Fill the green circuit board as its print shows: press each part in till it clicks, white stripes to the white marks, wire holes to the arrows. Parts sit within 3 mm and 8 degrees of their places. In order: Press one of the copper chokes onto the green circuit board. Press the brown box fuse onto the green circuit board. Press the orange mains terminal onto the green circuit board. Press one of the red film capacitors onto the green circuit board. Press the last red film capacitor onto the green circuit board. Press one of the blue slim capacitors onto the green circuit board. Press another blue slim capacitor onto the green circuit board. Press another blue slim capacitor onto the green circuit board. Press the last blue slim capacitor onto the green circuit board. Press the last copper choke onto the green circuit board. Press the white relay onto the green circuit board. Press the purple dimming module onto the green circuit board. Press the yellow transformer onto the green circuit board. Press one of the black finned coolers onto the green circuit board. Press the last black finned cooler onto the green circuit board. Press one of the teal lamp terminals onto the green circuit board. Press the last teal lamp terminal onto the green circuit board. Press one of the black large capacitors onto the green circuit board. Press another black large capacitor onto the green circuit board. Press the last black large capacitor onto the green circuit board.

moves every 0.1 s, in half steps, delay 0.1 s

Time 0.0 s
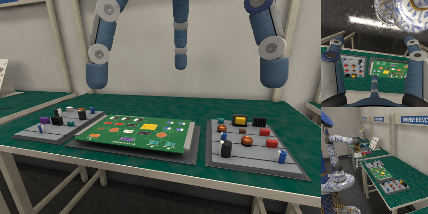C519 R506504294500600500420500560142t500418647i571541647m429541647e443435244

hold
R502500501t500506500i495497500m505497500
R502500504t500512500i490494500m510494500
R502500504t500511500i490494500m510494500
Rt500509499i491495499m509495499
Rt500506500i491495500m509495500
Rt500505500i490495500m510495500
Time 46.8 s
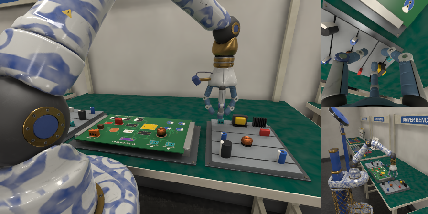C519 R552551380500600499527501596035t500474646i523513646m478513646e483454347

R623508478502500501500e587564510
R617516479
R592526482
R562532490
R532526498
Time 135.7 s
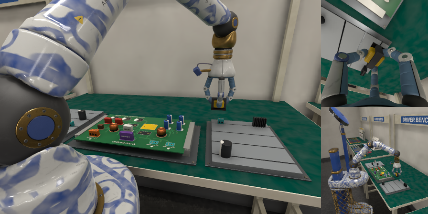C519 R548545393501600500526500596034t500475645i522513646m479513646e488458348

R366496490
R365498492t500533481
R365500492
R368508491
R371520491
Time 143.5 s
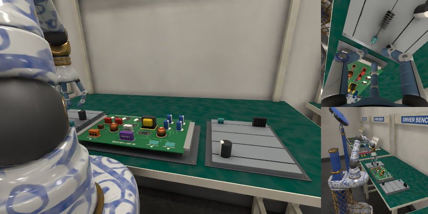C519 R409547405501600499526500596037t500474646i523513646m476513646e433446338

R434528514
R467532508
R490528506
R499522502
R502514501
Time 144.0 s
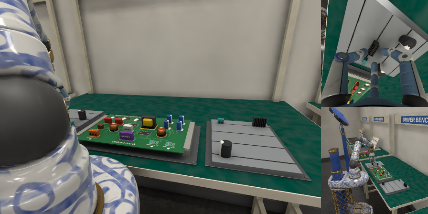C519 R393554409501600500526500597037t500474646i523513647m476513646e425454344

hold
R500502500
hold
hold
hold
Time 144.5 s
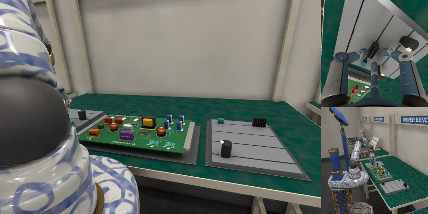C519 R393557409500600500526500597037t500474646i523513647m476513646e424454345

R500508500
R500518500
R500520500
R500518500t500503500i498499500m502499500
R500514500t500505500i496498500m504498500
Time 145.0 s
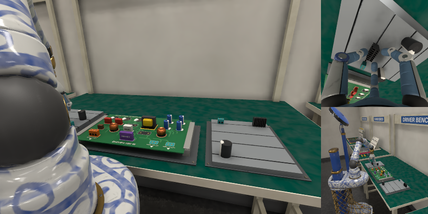C519 R393560409500600500526500597037t500474646i523513647m477513646e424455346

R500508500m504498500
Rt500505500i496497500m504498500
Rt500505500i496497500m504498500
Rt500501500i496497500m504498500
Rt500499500i500500499m505497500
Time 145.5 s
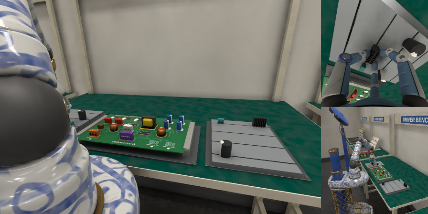C519 R393562409500600500526500597027t500480647i519511647m481511647e423456347

Rm505497500
Ri501500500m505497500
Rt500508497i493496497m508495496
Rt500522490i476486486m523486484
Rt500533480i464479471m534479469
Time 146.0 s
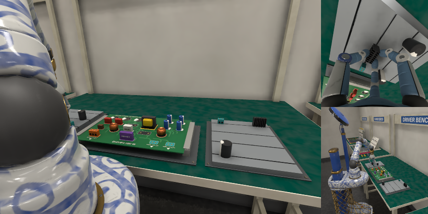C519 R393562409500600500526500597021t500479647i516510646m487509647e423456347

R503486499t500535476i466478468m534477465
R504470500t500535476i471479471m529478468
R518452497i472479472m529477469
R539438493t500534477m529477469
R575434487
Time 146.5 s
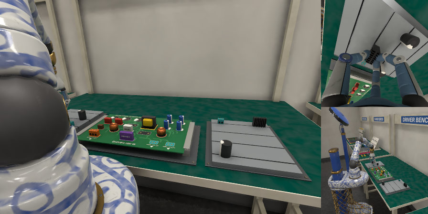C519 R396554408500600500526500597010t500481646i506509641m495509642e426453344

R607438480
R623454478
R627472478
R630488477
R630498477
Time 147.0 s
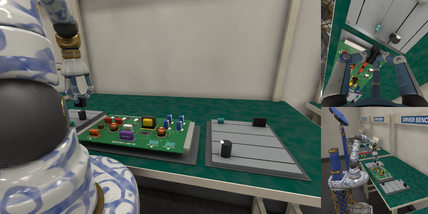C519 R427541403499600500526500596010t500481646i506509642m495509642e441442333

R630504477
R629512479
R626524480
R617536479
R586542484e511508521
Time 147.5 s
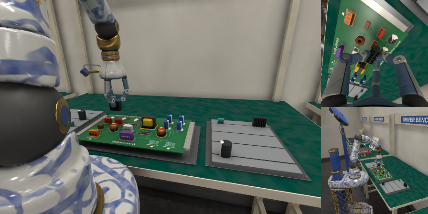C519 R462545396499600500526500597010t500481646i506509642m495509642e452439328

R553542489
R525534496
R507524500
R500512500
R500506500
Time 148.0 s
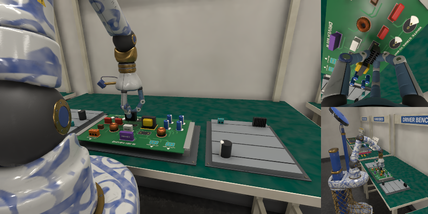C519 R472554394500600500526501597010t500481646i506509642m495509642e454441333

R500502500
hold
hold
hold
R500504500500502500500
R499508497500504500500
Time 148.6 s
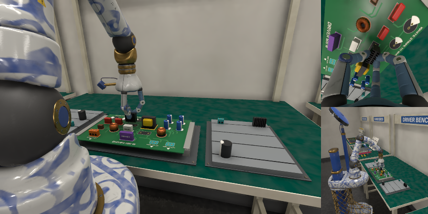C519 R472555394500600500526500596010t500481646i506509642m495509642e454441334

R499510497
R501508498
R500506500
R500504500
R500502500
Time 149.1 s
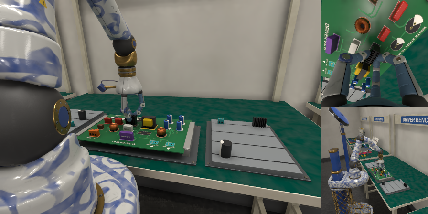C519 R472557394500600500528500596010t500481646i506509642m495509642e454442335

hold
R500500500
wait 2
R500506500
R500514500
R500516500
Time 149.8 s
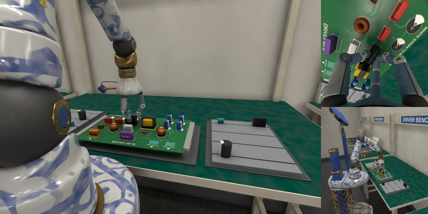C519 R472558394500600500528500596010t500482645i505509641m496509642e454442336

R500520500t500533478
R500522500
R500524500
R500524500
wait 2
R500514500
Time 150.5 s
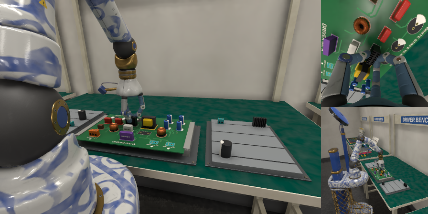C519 R472559394500600500528500596010t500482645i505510641m496510642e454442336

R500506500
R500502500
R500496500
hold
hold
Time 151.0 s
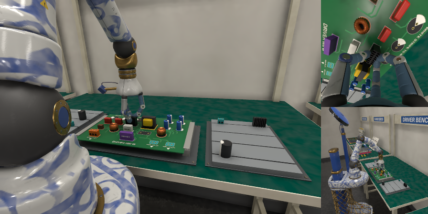C519 R472559394500600500528500596010t500482645i505510642m496510642e454442336

R500496500t500526485i478483480m524482478
Rt500509496i492493495m509493494
Rt500499500i500500501m500500501
R500496500t500499500i501501500m499500500
Rt500499499i501501499m499501499
Rt500499499i501501499m499501499
Rt500496499i506502500m494502500
Rt500494501i509502503m490502502
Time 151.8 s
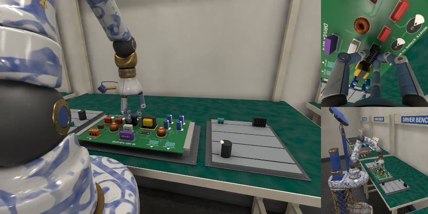C519 R472558394500600500528500596017t500479645i508512642m493512643e454442335

Rt500495501i511501503m488501502
R500498500t500497501i510501503m489501502
R500486500i507501502m492501502
R507472500i505501501
R532458498i503500501
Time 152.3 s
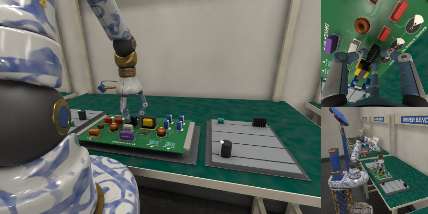C519 R472557394500600500528500596034t500473646i520513646m480513646e454442335

R561454499
R594466498m499500500
R620482497
R632492497
R632498497
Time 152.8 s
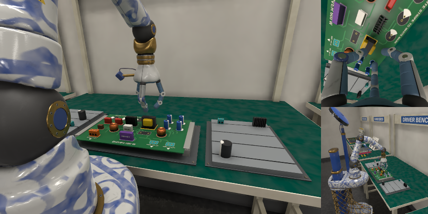C519 R492547394499600500528500596038t500473646i523513647m477514646e460441333

R632502497501498498500
R633502495
R633500495e558538539
R632500497e563544540
R634502498
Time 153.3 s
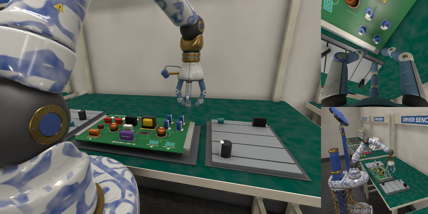C519 R529547393499600500527501596038t500473646i523513647m477514646e475449343

R635502496
R632500497
R629502498
R630510496
R627518498
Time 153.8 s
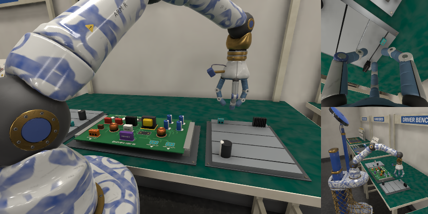C519 R566547392499600499527501596038t500473646i523513647m477514646e499467350

R598528500
R566534499
R535530500501500498500
R513524501
R502512501
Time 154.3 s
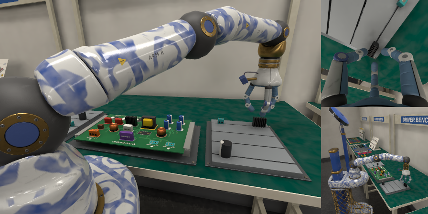C519 R589555391499600499527501596038t500473646i523513647m477514646e520494349

R499504502
hold
hold
R499500502
hold
R500500500
